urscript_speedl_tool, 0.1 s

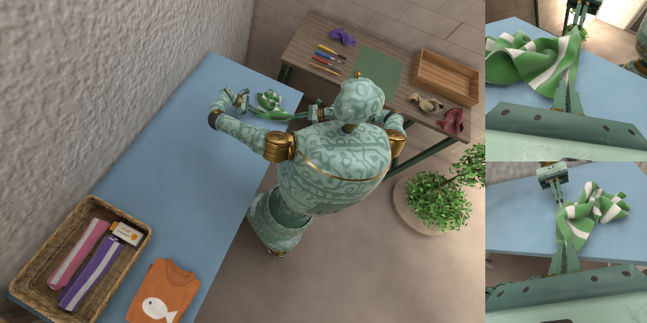R 447 1089 827, -86 49 14, 16 1 99, 6. L 215 1112 860, 87 48 -9, -11 -1 -99, 5. Base. Camera 1148, 11 90 43, 99 -12 0

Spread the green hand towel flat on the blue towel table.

speedl(in_tool([0.103, 0.033, -0.054, 0.10, 0.15, -0.07]), a=5) # right
rq_move(242) # right
speedl(in_tool([0.145, -0.029, -0.084, -0.03, 0.15, 0.04]), a=5) # left
rq_move(241) # left
set_base([0.000, 0.000, 0.00])
